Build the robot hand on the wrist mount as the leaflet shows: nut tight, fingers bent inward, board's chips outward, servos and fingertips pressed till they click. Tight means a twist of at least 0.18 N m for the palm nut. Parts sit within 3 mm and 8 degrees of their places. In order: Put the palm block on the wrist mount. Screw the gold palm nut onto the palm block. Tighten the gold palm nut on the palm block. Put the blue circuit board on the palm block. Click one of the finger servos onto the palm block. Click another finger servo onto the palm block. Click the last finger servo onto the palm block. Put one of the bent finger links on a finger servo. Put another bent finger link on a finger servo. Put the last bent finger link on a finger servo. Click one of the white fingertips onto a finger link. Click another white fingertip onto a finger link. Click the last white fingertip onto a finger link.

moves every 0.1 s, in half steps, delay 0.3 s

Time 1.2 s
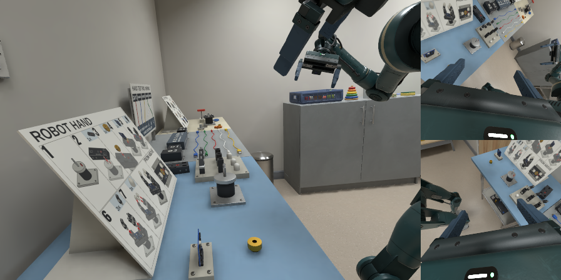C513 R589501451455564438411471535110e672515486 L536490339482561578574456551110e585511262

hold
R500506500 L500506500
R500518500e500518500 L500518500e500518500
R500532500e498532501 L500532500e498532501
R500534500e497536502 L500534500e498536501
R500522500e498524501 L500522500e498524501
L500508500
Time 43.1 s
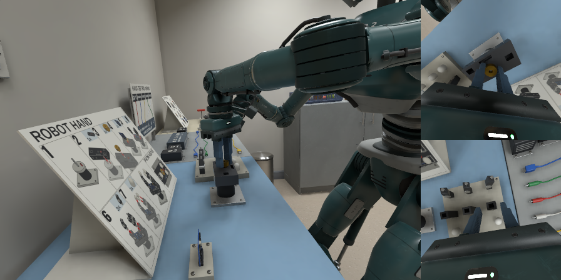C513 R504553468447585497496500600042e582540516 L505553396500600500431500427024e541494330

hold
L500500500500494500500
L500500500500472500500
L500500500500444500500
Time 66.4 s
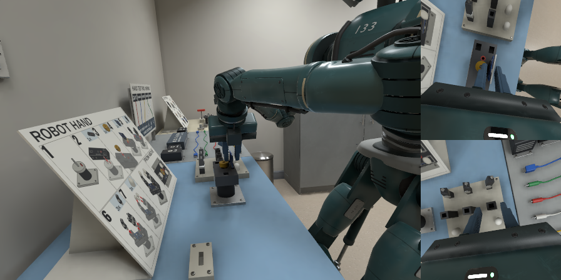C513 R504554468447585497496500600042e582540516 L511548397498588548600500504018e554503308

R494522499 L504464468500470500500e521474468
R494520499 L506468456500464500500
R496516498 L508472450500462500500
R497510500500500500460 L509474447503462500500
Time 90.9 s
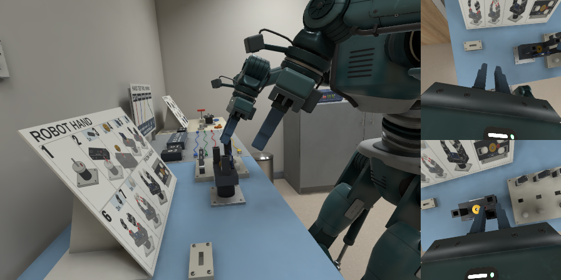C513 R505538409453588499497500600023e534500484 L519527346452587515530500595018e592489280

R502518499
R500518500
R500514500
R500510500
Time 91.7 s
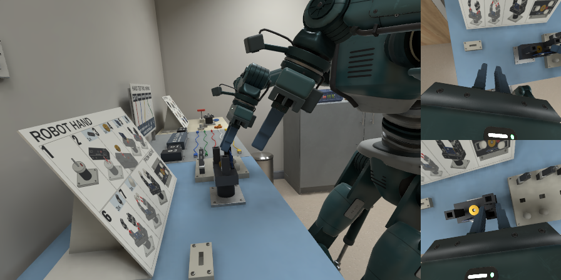C513 R505543409453588499497500600023e535503484 L519527346452587515530500595018e592489280

R500508500
R500516500
R500520500
R500524500
R500526500
hold
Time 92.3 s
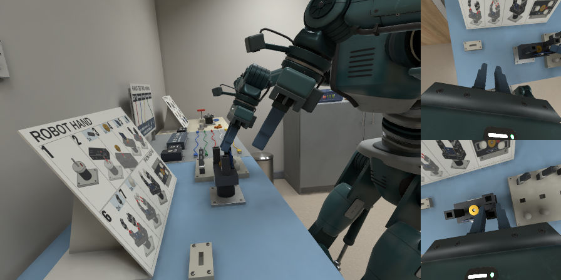C513 R505543409452588499497500600023e535503484 L519527346452586515530500595018e592489280

hold
R500522500
R500516500
R500508500
R500500500
R500494500
hold
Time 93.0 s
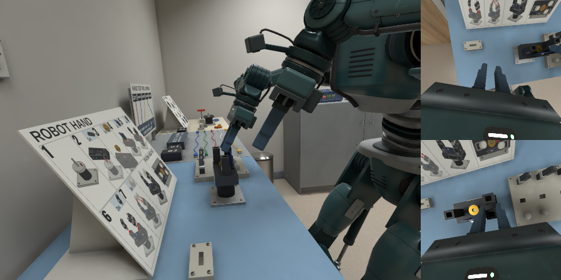C513 R505543409452588499497500600023e535503484 L519527346452586515530500595018e592489280

hold
R500494500499500498510
R500494500499500498509
R500494500
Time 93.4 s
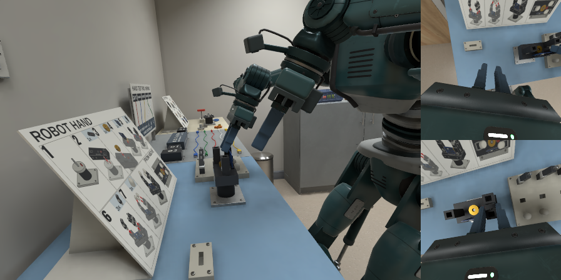C513 R505544409453588499497500600023e535503484 L519527346452587515530500595018e592489280

hold
R500496500
R500484500
R498474501500494500500
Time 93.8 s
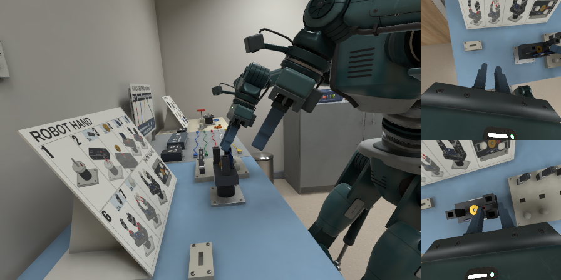C513 R505542409453588498497500600032e535502484 L519527346452587515530500595018e592489280

R497470502501484502500
R493474507501474502503
R487478517500466500500
R482484523500462500500
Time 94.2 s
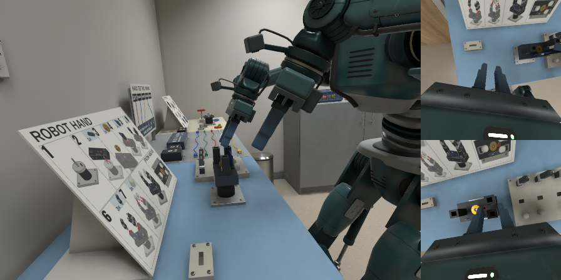C513 R505538409453588496492500600032e535500486 L519527346452587515530500595018e592489280

R480492527498462501500
R481500528498462501500
R479506530500462500500
R479508530500460500500
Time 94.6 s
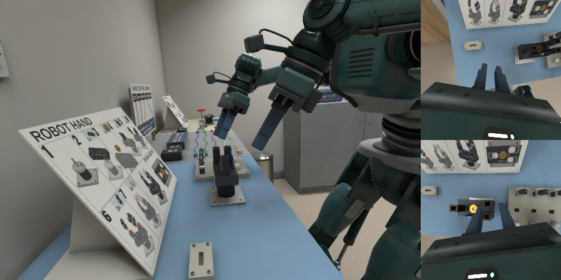C513 R501534414455588484465500594035e538498496 L519527346452587515530500595018e592489280

R481510528498460501500
R481512528498462501500
R481514528500462500500
R483516527500460500500
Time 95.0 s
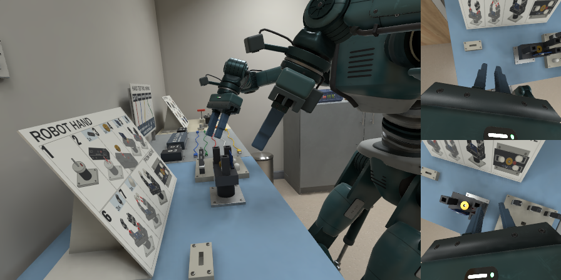C513 R497535420462588471440500580035e543498506 L519527346452587515530500595018e592489280

R483516527498460501500
R484516529498462501500
R484518529498462501500
R483518527500462503500
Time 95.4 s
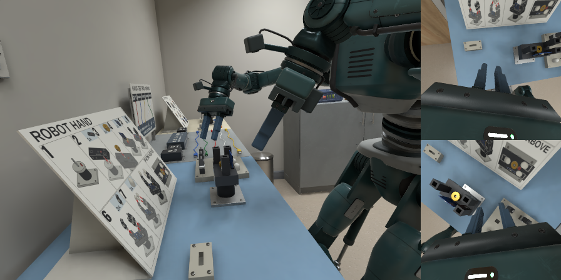C513 R493539426472587460419501559035e546499512 L519527346452587515530500595018e592489280

R484520526501460502500
R485522528500460500500
R487522527498460501500
R488522524498462501500
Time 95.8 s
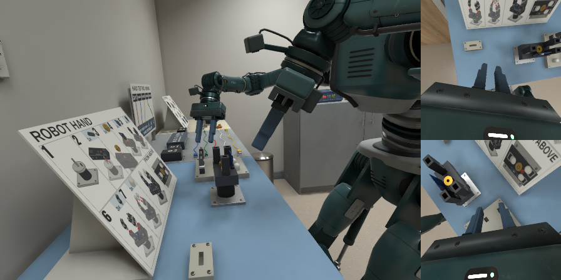C513 R490542431481587454407500537035e548501514 L519527346452587515530500595018e592489280

R490524520500466500500
R492522516500474500500
R496516508500482500500
R498508501500490500500
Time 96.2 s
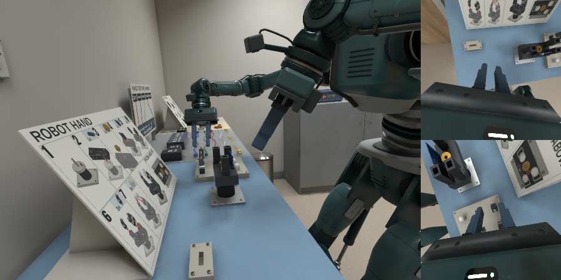C513 R487546437495586450400500509035e548503513 L519527346452587515530500595018e592489280

hold
hold
R500514500
R499528496
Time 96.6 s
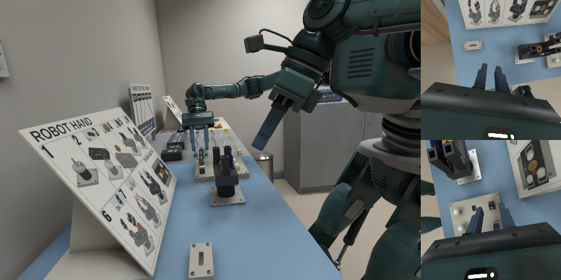C513 R486549438501586449400500497035e546504510 L519527346452587515530500595018e592489280

R500532493
R500528493
R501528494
R503528493
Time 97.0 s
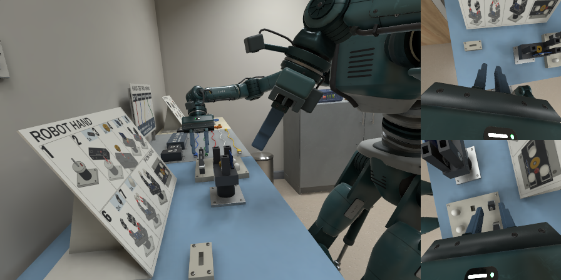C513 R486553438501586449400500498035e546506510 L519527346452587515530500595018e592489280

R501524494
R499516496
R500508497
R500504497
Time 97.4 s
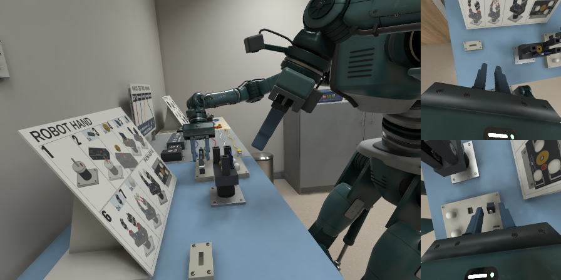C513 R486559436501586449400500498035e546508508 L519527346452587515530500595018e592489280

hold
R500500500500498500465
hold
hold
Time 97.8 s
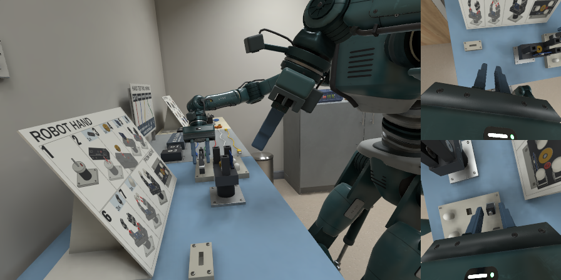C513 R486561436501586450400500498035e546509507 L519527346452587515530500595018e592489280

hold
hold
hold
hold
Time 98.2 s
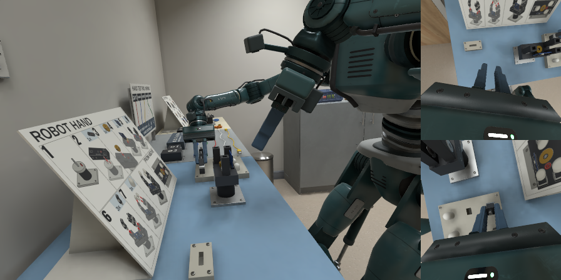C513 R486561436502586450400500497016e546509507 L519527346452587515530500595018e592489280

hold
R500488500
R500476500
R500460500
R499444498
R501426492
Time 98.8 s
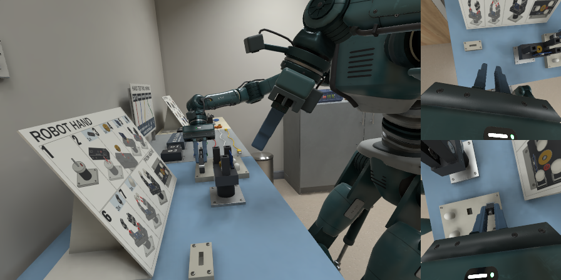C513 R486559436502586450400500497016e546509507 L519527346452587515530500595018e592489280

R504410482e490454503
R511406467e486454495
R518410453
R525424435500500500500
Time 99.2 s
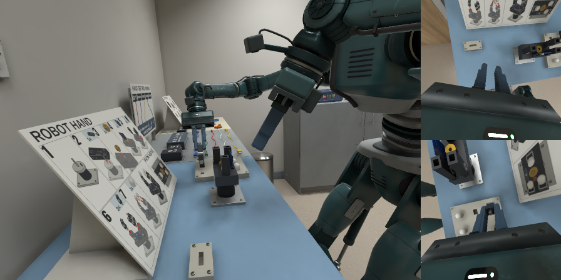C513 R487546434502586449400500497016e545504508 L519527346452587515530500595018e592489280

R530436422
R534452411
R535468405
R536484403
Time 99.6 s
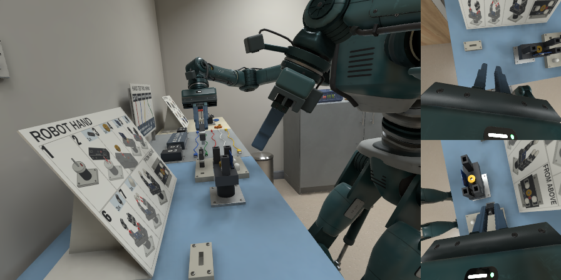C513 R491528423501586450400500497016e542496505 L519527346452587515530500595018e592489280

R537496401
R534508411
R529516425
R521520450
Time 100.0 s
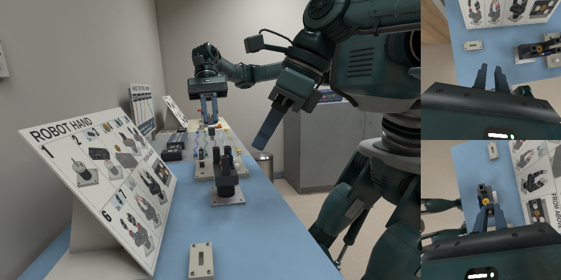C513 R500522400502587450400500497016e535492491 L519527346452587515530500595018e592489280

R513518473
R506510491
R500504497
hold
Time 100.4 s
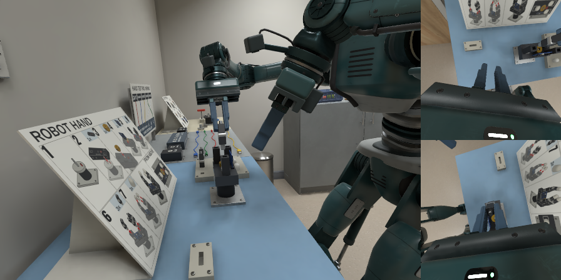C513 R505526388501587450400500497016e533493483 L519527346452587515530500595018e592489280

hold
R500504500
R500508500
R500514500
